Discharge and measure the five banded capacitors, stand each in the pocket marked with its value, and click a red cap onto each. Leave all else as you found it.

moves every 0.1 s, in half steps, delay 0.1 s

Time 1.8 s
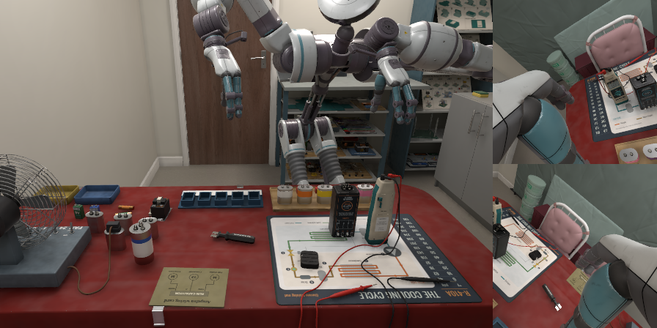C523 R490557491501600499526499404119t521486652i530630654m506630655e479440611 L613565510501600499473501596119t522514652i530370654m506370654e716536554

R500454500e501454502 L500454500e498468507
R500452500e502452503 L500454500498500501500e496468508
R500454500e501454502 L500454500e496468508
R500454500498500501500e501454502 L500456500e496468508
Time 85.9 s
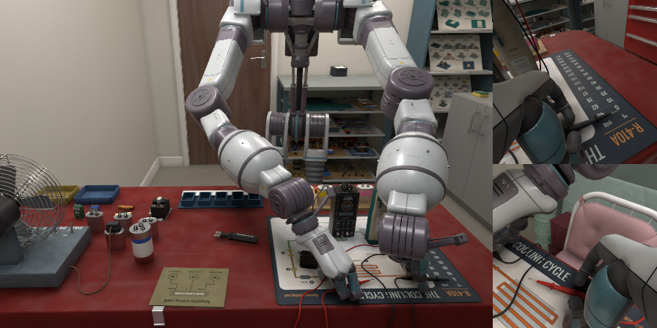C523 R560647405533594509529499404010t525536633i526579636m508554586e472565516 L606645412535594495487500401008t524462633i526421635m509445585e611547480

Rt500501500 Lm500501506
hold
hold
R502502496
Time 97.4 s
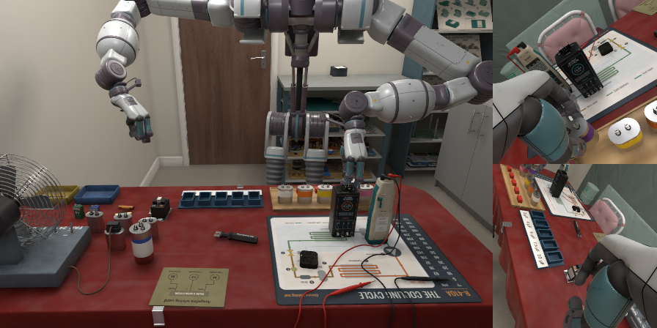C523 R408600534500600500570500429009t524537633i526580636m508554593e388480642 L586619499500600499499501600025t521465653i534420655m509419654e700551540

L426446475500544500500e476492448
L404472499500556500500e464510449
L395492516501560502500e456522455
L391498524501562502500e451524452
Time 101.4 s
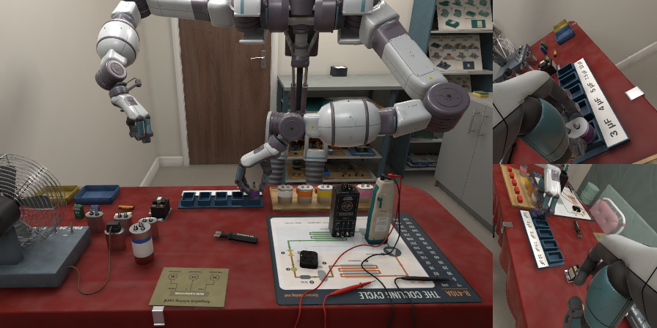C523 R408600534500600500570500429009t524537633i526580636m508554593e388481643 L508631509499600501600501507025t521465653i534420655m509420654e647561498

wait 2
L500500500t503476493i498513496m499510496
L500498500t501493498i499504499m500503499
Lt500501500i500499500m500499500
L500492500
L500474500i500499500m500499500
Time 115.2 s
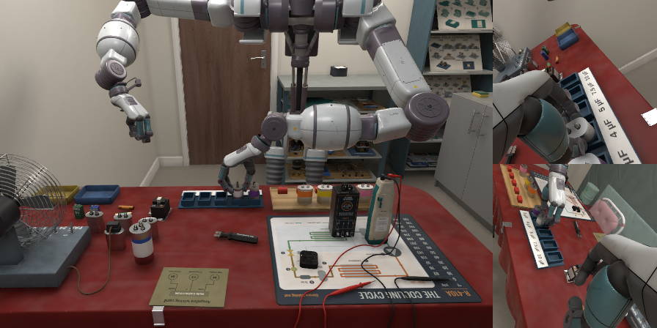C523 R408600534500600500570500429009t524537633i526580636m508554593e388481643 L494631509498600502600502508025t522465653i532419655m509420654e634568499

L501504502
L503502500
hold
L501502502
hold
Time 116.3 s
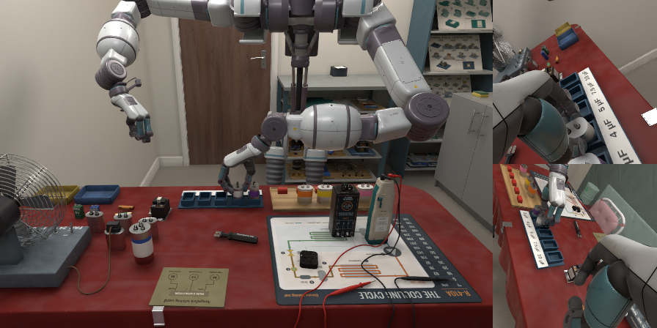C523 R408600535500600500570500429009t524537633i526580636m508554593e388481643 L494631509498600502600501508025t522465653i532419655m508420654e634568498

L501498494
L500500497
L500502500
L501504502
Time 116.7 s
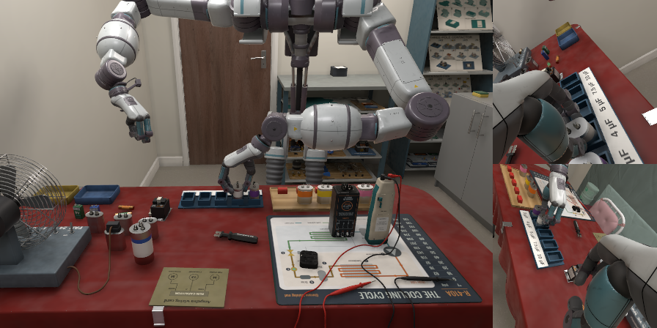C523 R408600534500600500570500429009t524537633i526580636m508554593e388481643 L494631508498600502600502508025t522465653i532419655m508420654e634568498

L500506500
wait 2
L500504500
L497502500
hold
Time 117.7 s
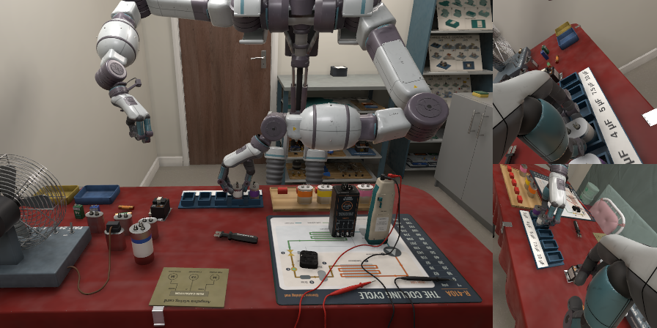C523 R408600534500600500570500429009t524537633i526580636m508554593e388481643 L494631509499600502600501508025t521465653i532420655m508420654e634568498

L496498505
L498502504
L498504501501500502500
L497506500
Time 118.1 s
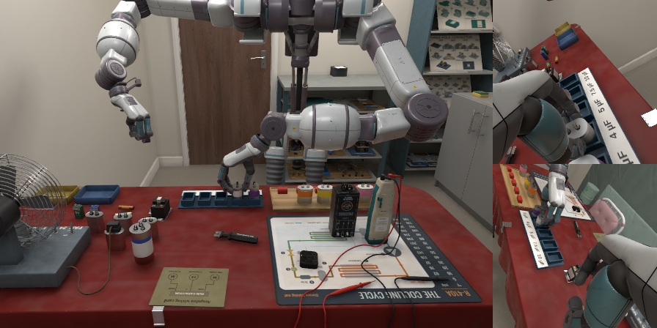C523 R408600534500600500570500429009t524537633i526580636m508554593e388481643 L494631509499600502600501508025t520466653i532420654m508420654e634569499

hold
L500506500
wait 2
L500504500
L501502502
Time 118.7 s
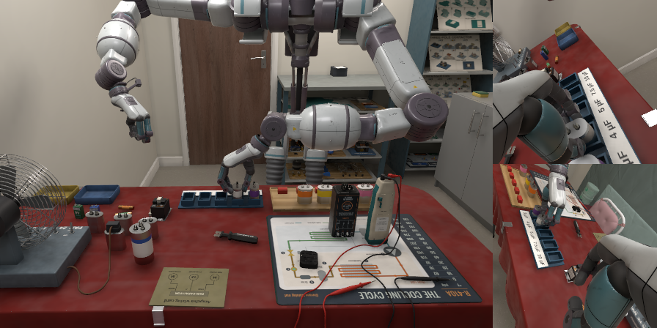C523 R408600535500600500570500429009t524537633i526580636m508554593e388481643 L494631509499600502600501508025t520465653i532420654m508420654e634569499

L502500503
hold
L504498502t506467489
L504500502
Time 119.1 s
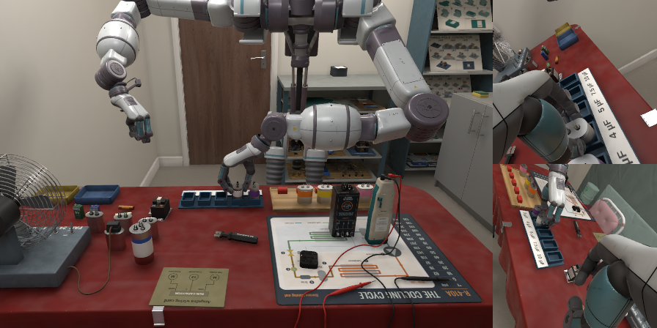C523 R408600534500600500570500429009t524537633i526580636m508554593e388481643 L494631509498600502600501508025t520465653i532420654m508420653e634569499

L502502503
L501504502
L501506502
hold
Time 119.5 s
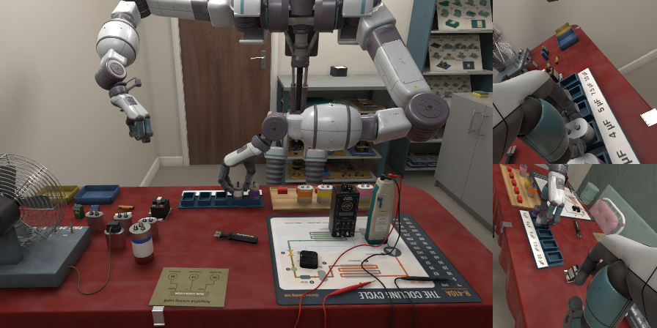C523 R408600534500600500570500429009t524537633i526580636m508554593e388481643 L494631509498600502600502508025t520466653i532420654m508420653e635569499

L500508500
hold
L501506502
L501504502
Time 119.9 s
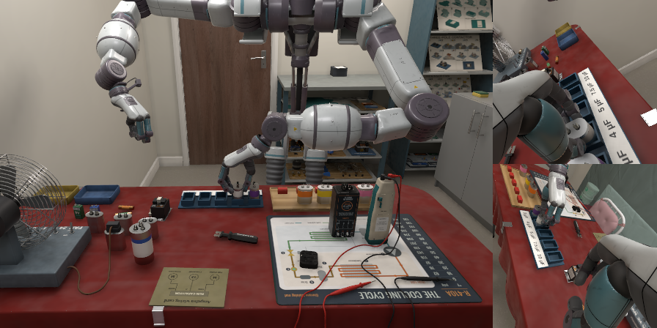C523 R408600534500600500570500429009t524537633i526580636m508554593e388481643 L494631509498600502600502508025t520465653i532420654m508420653e634569499

L504502502
L503500500
L502502499
L502504499
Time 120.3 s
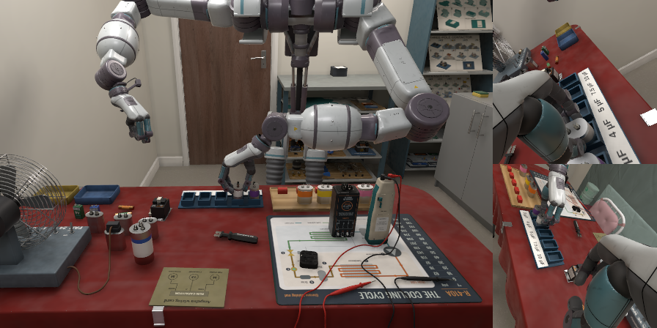C523 R408600534500600500570500429009t524537633i526580636m508554593e388481643 L494631509498600502600502508025t520465653i532420654m508420653e635569499

hold
L502506499
L503506500
L506502498
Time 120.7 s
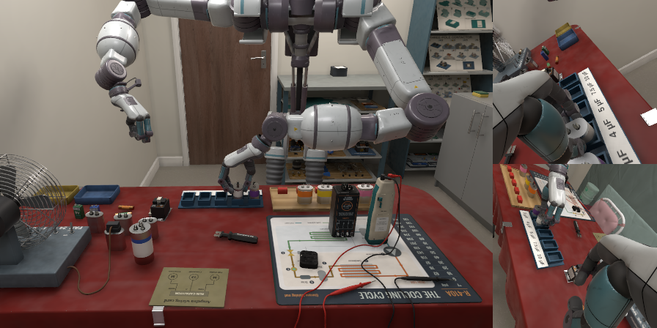C523 R408600534500600500570500429009t524537633i526580636m508554593e388481643 L494631509498600502600502508025t520465653i532420654m508420653e635569499

hold
L506502498
L506500495
L502500496
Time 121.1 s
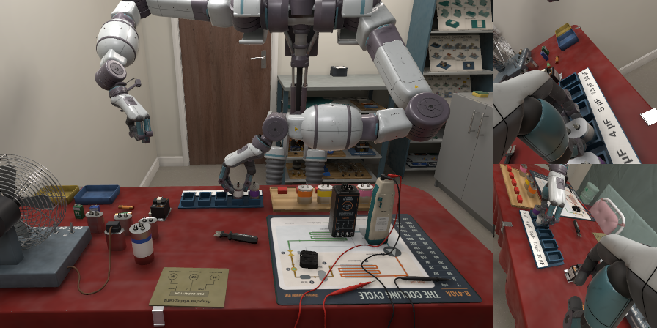C523 R408600534500600500570500429009t524537633i526580636m508554593e388481643 L495631509498600502600502508025t520465653i532420654m508419653e635569499

L500502497
L499504498
L500506500
L500506500
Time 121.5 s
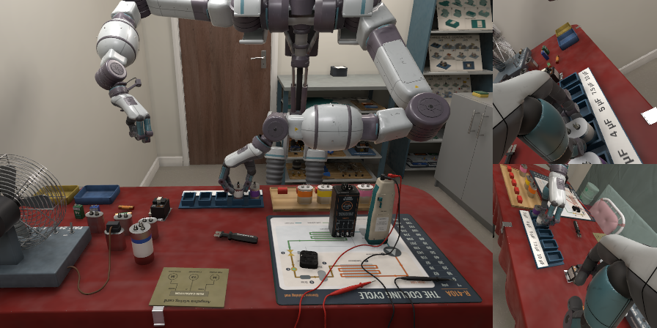C523 R408600534500600500570500429009t524537633i526580636m508554593e388481643 L495631509498600502600502508025t521465653i532420654m508419653e635569499

L502506499
L502504496
L502502496
hold
L499500496
L498500494
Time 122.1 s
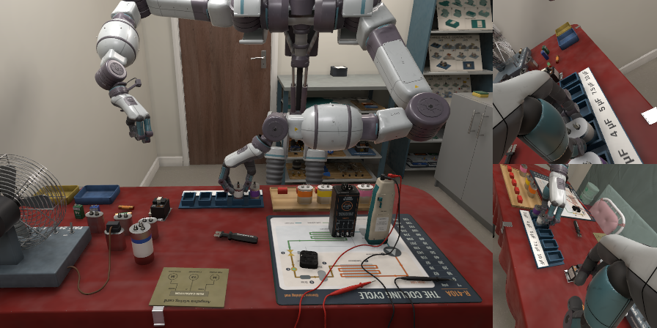C523 R408600535500600500570500429009t524537633i526580636m508554593e388481643 L495631508498600502600502508025t521465653i532420654m508420653e635568499

hold
L498496497
L499498498t505467488m500513495
L499502498
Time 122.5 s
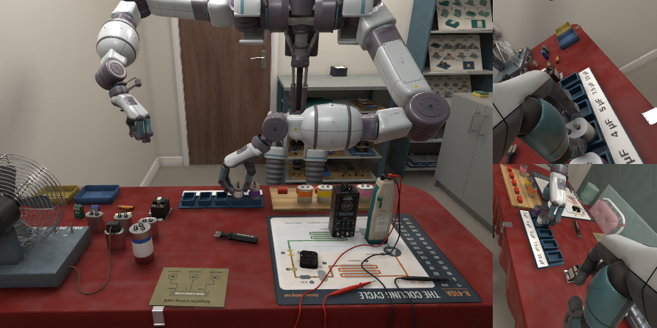C523 R408600534500600500570500429009t524537633i526580636m508554593e388481643 L494630508498600502600501508025t521465653i532420654m508420653e635568499

L500506500
L500506500
L499506498
hold
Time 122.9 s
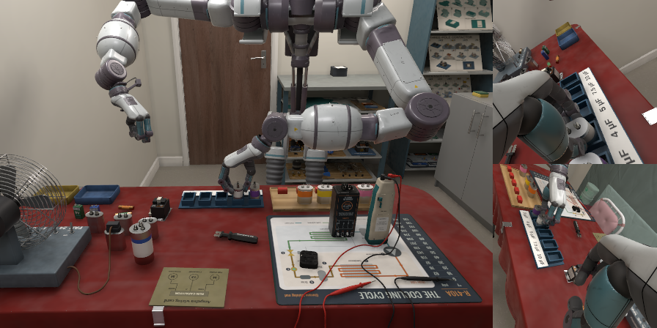C523 R408600534500600500570500429009t524537633i526580636m508554593e388481643 L494631508498600502600502508025t522465653i532420654m509420653e635569499

L496504498
L495502496
L499502498
L502502499
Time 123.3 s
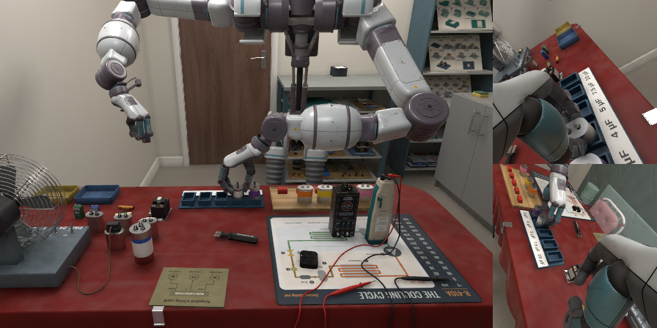C523 R408600535500600500570500429009t524537633i526580636m508554593e388481643 L494631508499600502600501508025t522466653i532420654m509420653e634569499

hold
L500504500
hold
L499504498
L494502499
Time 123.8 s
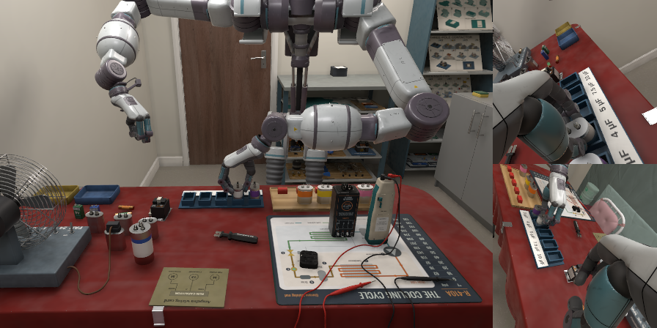C523 R408600534500600500570500429009t524537633i526580636m508554593e388481643 L494631508498600502600501508025t522465653i532420654m509420653e634569499

L494502502
L494500502
L496498501
L497498500
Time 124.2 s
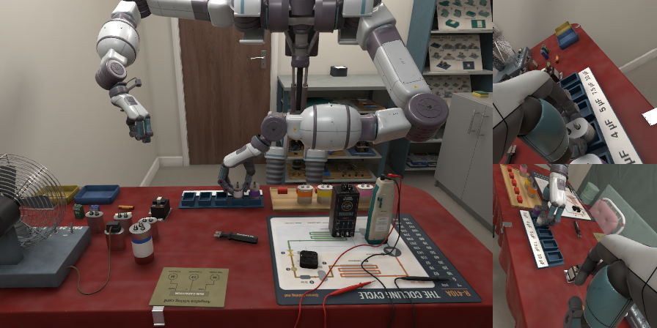C523 R408600534500600500570500429009t524537633i526580636m508554593e388481643 L494631508499600502600501508025t521466653i532420654m509420653e634569499

L500500500t504467488i499519493m499512496
L498502501
L498504501
hold
L497504500
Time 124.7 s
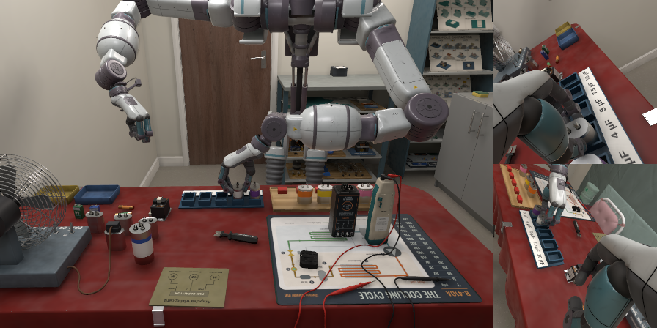C523 R408600534500600500570500429009t524537633i526580636m508554593e388481643 L494631508498600502600501508025t521465653i534420654m509420654e634569499

L498504501
hold
L500504500
hold
L498502501
L498500504
L495500506
hold
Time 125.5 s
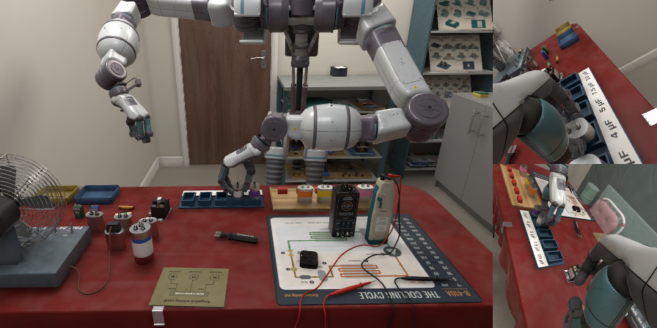C523 R408600534500600500570500429009t524537633i526580636m508554593e388481643 L494631509499600502600501508025t521465653i534420654m509420654e634569499

L496496505
L500498503
L501500502
L500504500
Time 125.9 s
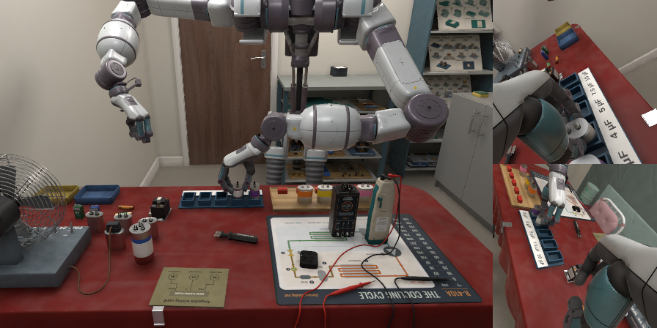C523 R408600534500600500570500429009t524537633i526580636m508554593e388481643 L494631509499600502600501508025t521465653i534421654m509420654e634569499

L500504500
L500506500
L498506501
L498504504
L501502502
L503502500
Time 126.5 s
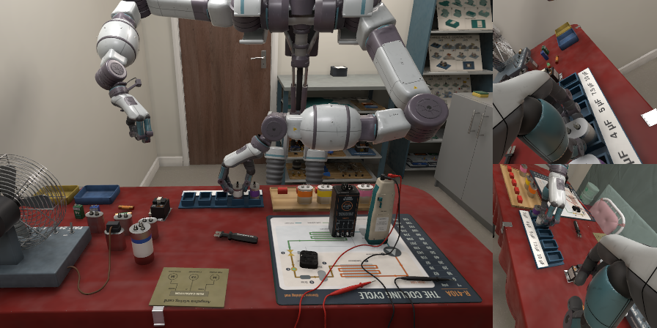C523 R408600534500600500570500429009t524537633i526580636m508554593e388481643 L494631509498600502600501508025t521465653i534421654m509420654e634569499

Lt506467488m500513495
hold
L500504500
L501506502
L502502503
L504502505
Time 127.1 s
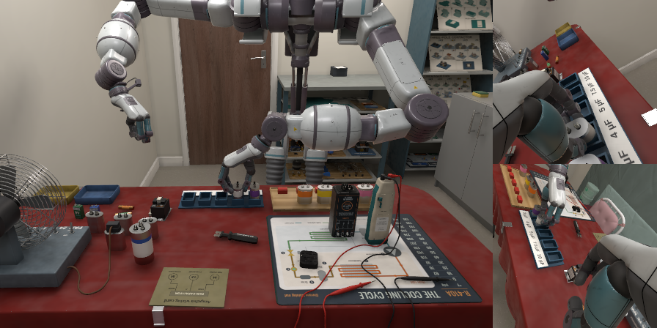C523 R408600534500600500570500429009t524537633i526580636m508554593e388481643 L494631509498600502600502508025t521465653i534420654m509420654e634569499

L505502506
L504498505
L501500502
L499502498
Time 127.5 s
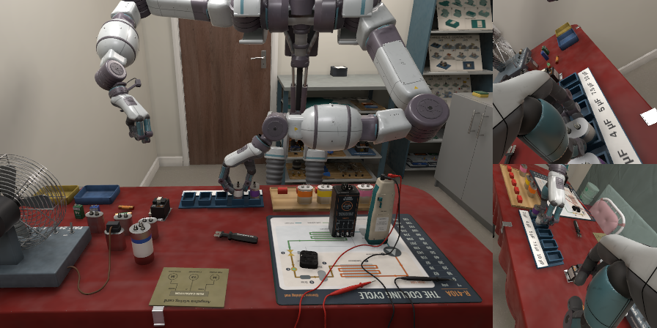C523 R408600534500600500570500429009t524537633i526580636m508554593e388481643 L495631509498600502600502508025t521465653i534420654m509419654e635569500

L499504498
hold
L500506500
L502506499
L503504498t506467488i496520493
L502502499
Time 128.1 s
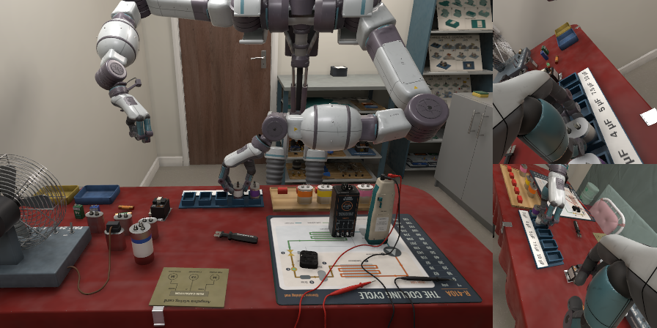C523 R408600534500600500570500429009t524537633i526580636m508554593e388481643 L494631509498600502600502508025t521465653i534420654m509419654e635569500

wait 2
L502504499
L500506500
L502506499
L505502496
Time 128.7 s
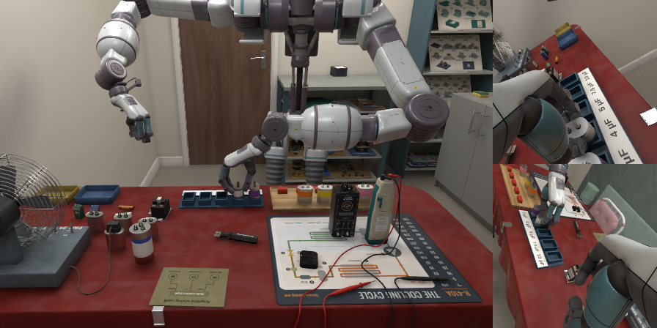C523 R408600534500600500570500429009t524537633i526580636m508554593e388481643 L494631509498600502600502508025t522465653i533420654m509420654e635569500

L506502495
L504502495
L502500493
L502500496
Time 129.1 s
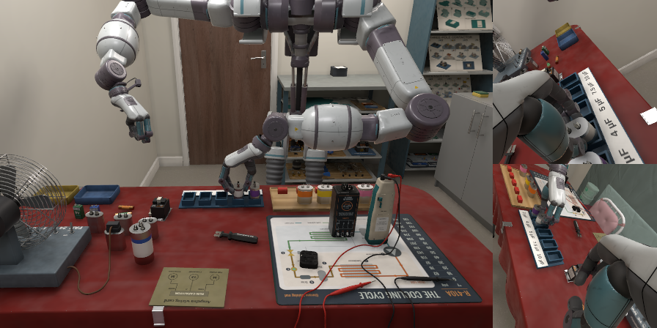C523 R408600534500600500570500429009t524537633i526580636m508554593e388481643 L495631509498600502600502508025t522465653i533420654m509420654e635569499

L502504499
hold
L502504499
hold
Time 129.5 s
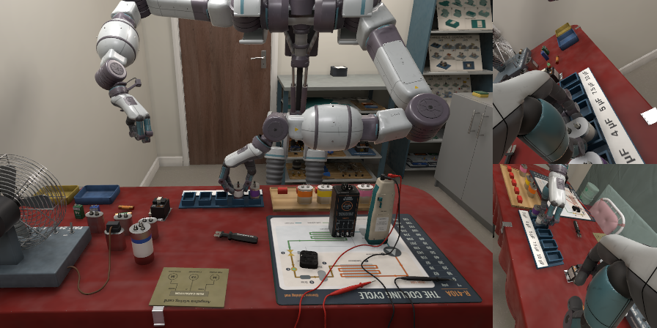C523 R408600534500600500570500429009t524537633i526580636m508554593e388481643 L495631509498600502600502508025t522465653i533420654m509420654e635569500

hold
L502502499t503481495i499511497m499507498
Lt500498500i500501500m500501500
Lt500501500i500499500m500499500
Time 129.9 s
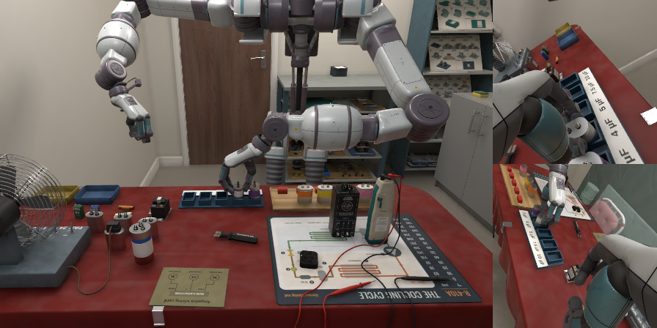C523 R408600534500600500570500429009t524537633i526580636m508554593e388481643 L495631509498600502600502508026t522466653i534419655m509419654e635569499

L502498499
L502476499t500501500i499500500m500499500
L503454498500496500500i499500500
L519438496500484500500t500503500i500497500m500497500
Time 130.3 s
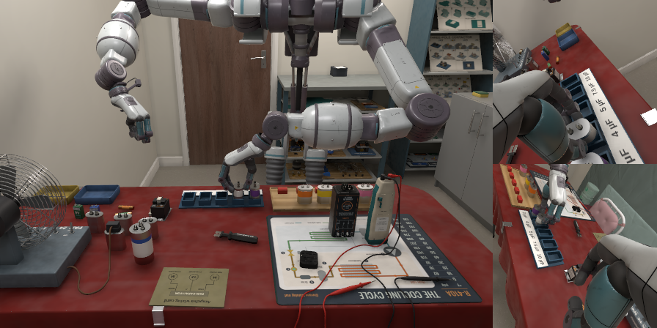C523 R408600534500600500570500429009t524537633i526580636m508554593e388481643 L495628509498600502600502508030t522468653i533417655m509417654e635569499

L543442500502470499500m500498500
L563462500500454497500t500502500
L577486500499442498500
L584502499499436498500t500499500m500499500e566538568
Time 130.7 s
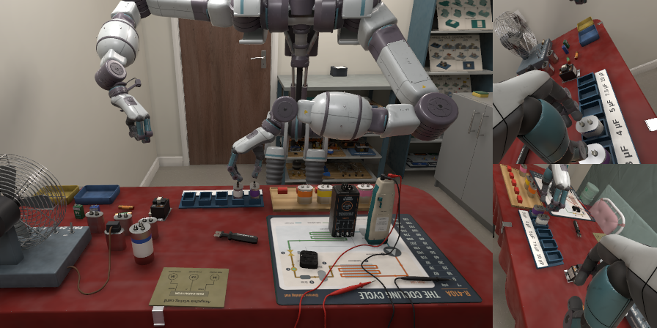C523 R408600534500600500570500429009t524537633i526580636m508554593e388481643 L502618508498600502596501527034t522470653i533415655m509415654e642569502

L586502498499436498500e559534568
L585500496499436496500e549530566
L584502499499434496500t499500500e540530567
L584502499499434496500e535528564
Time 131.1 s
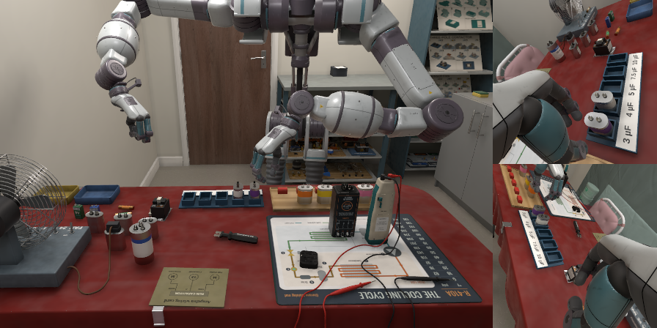C523 R408600534500600500570500429009t524537633i526580636m508554593e388481643 L521618507498600502572500570034t522469653i533415655m509414654e655576516

L584504499499436496500e530528560
L586502498498436494500e523526558
L583502498498436494500e517526552
L576502498499442496500e512522546
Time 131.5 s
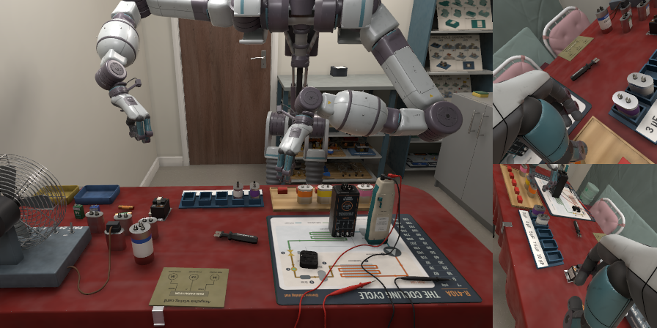C523 R408600534500600500570500429009t524537633i526580636m508554593e388481643 L536618507498600502539499592034t521469653i533415655m509414654e663581529

L564506499499450496500e509520538
L549508498499462496500e504514529
L533512500499474496500e501510522
L518510501498486497500e498506511
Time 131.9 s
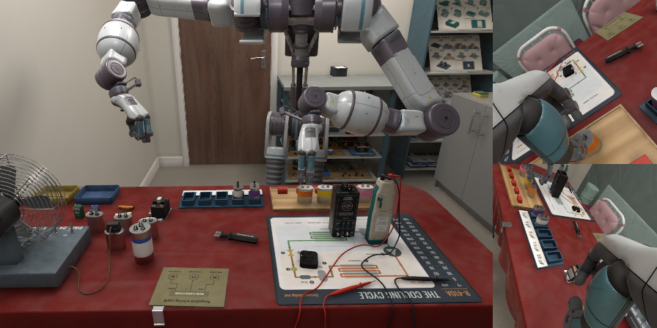C523 R408600534500600500570500429009t524537633i526580636m508554593e388481643 L551619507499600501503499600034t521469653i533415655m509414654e666584537

hold
hold
hold
L502516499t500503500i500497500m500497500
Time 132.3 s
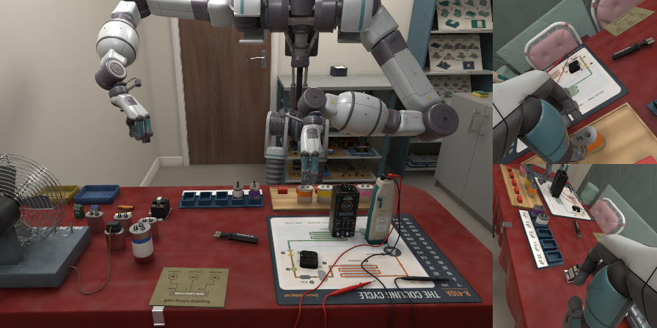C523 R408600534500600500570500429009t524537633i526580636m508554593e388481643 L552620507500600500499500600034t521469653i533415655m509414654e666585539

L503532498t500505500i500495500m500495500
L504544499i500496500m500496500
L502546499
L500542500
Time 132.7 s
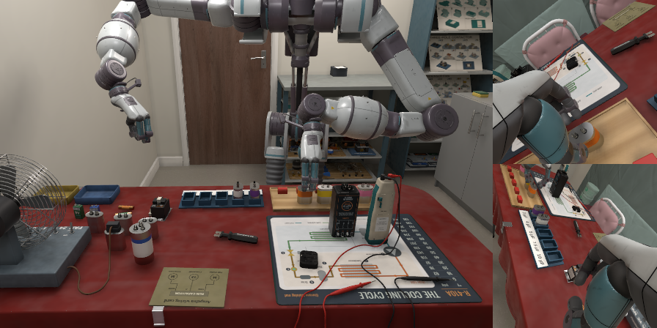C523 R408600534500600500570500429009t524537633i526580636m508554593e388481643 L553626506500600500499500600043t521474653i533410655m509410654e667585540

L500532500e504500505
L500516500
hold
hold
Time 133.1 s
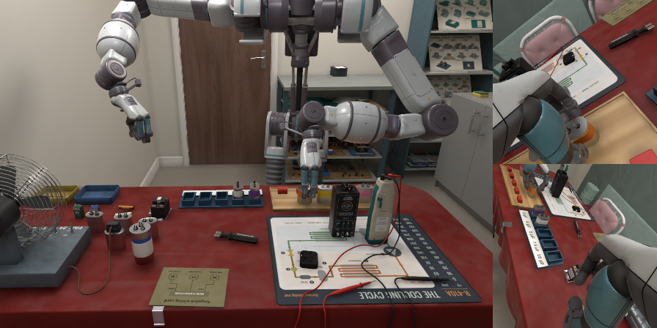C523 R408600534500600500570500429009t524537633i526580636m508554593e388481643 L553631506500600500499500600044t521474653i533410655m509410654e667586542

L501500502
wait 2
Lt500497500i500503500m500502500
Lt500494500i500506500m500505500
Li500506500m500505500
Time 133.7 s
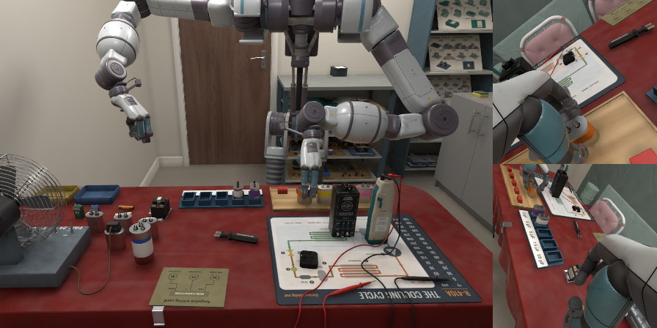C523 R408600534500600500570500429009t524537633i526580636m508554593e388481643 L553631506500600500499500600043t521474653i533411655m509410654e668586542

Lt500495500i500506500m500505500
Lt500496500i500506500m500505500
Lt500496500i500506500m500505500
Lt500501500i500501499m500505500
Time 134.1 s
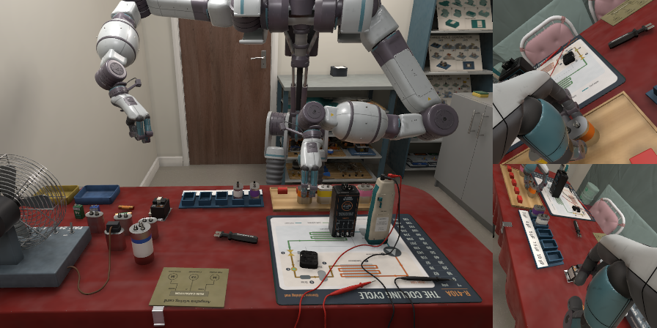C523 R408600534500600500570500429009t524537633i526580636m508554593e388481643 L553631506500600500499500600030t521468653i534418655m509417655e668585542

Lt500499500i500503499m500501500
Lt502486497i499509498m499505498
Lt503472492i498514496m499510495
L500496500t504464487i497518494m499515493
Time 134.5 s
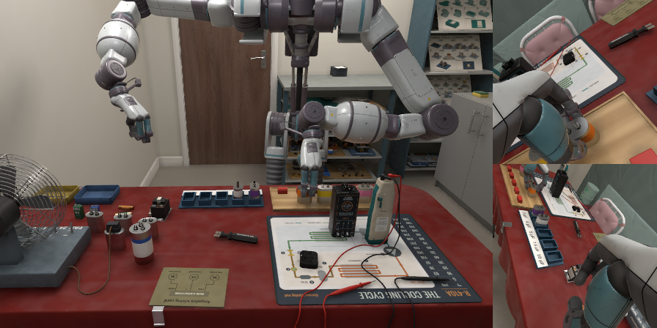C523 R408600534500600500570500429009t524537633i526580636m508554593e388481643 L553631506500600500499500600027t521468653i534420655m509420655e668586542

L500478500i497518494
L499452498i498519494m499515494
L496424498500502500500e488494474
L489408498502506499500e481492462
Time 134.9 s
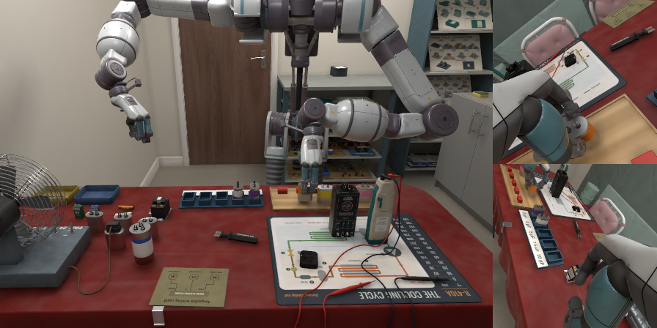C523 R408600534500600500570500429009t524537633i526580636m508554593e388481643 L553627506500600500499500600024t521465653i534420655m509420654e667585541

L460420500502524499500e470490450
L428446501500544500500e460490443
L407474502500558500500e457490440
L401490501500562500500e456488441
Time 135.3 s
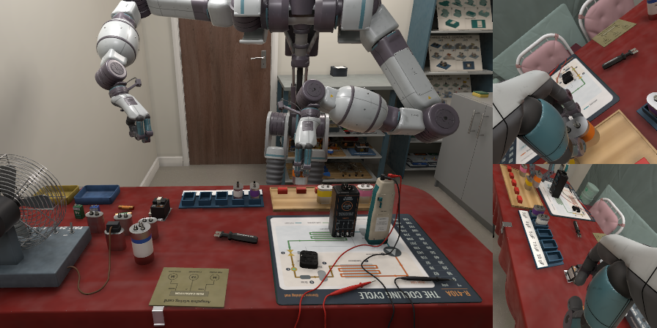C523 R408599534500600500570500429009t524537633i526580636m508554593e388481643 L548613506500600500509500600024t521465653i535420655m509420654e662583532

L398496501501562502500e457484442
L400500503501562502500e455482444
L400500503502562503500e454480442
L401500501502562503500e450476440
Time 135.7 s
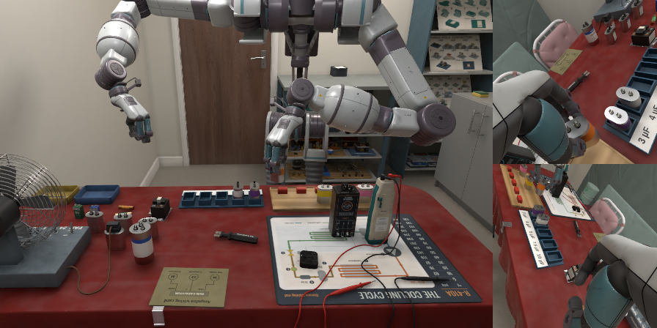C523 R408600534500600500570500429009t524537633i526580636m508554593e388481643 L526611507502600500554499584024t521465653i535420655m509420654e652581520

L401498501502562503500e446472441
L401498501502562503500e440470440
L401500501502562503500e434466439
L401502501502562503500e429464438
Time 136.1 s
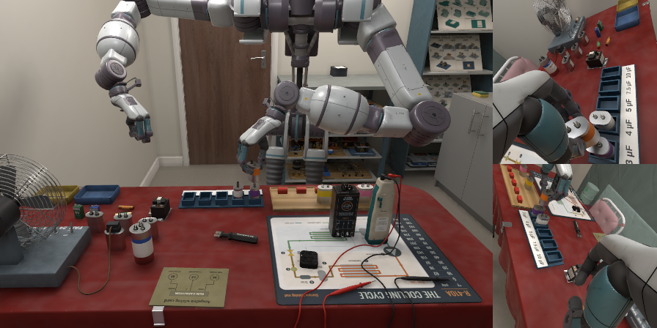C523 R408600534500600500570500429009t524537633i526580636m508554593e388481643 L506611507502600500584499554024t521465653i535420655m509420654e640576508

L400502500501560504500e421460442
L406510501501558504500
L428538501501544502500
L456562501501528502500t505466488i496520493
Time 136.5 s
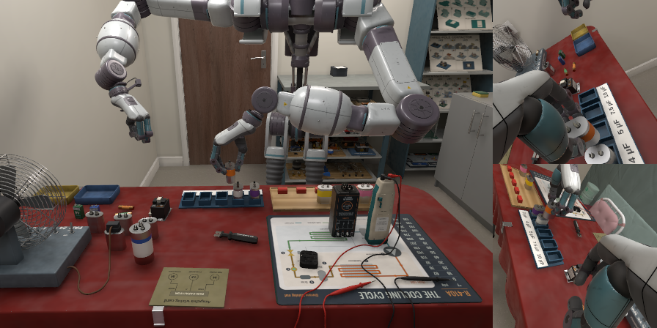C523 R408600534500600500570500429009t524537633i526580636m508554593e388481643 L488612508501600499598499519024t521465653i535420655m509420654e624568496

L481568502
L496550501
L501528502
hold
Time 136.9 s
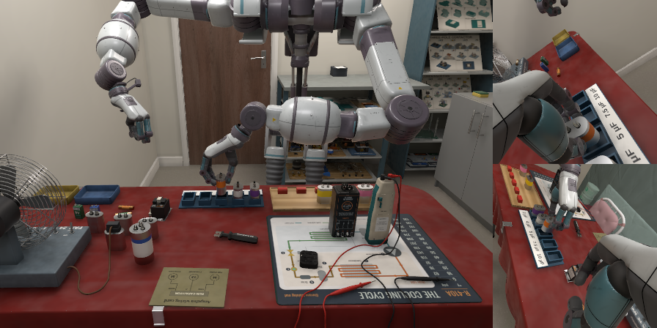C523 R408600534500600500570500429009t524537633i526580636m508554593e388481643 L480623508501600500600499502024t521465653i534420655m508420654e619570496

hold
hold
L500502500501496502500
L503506500502490503500
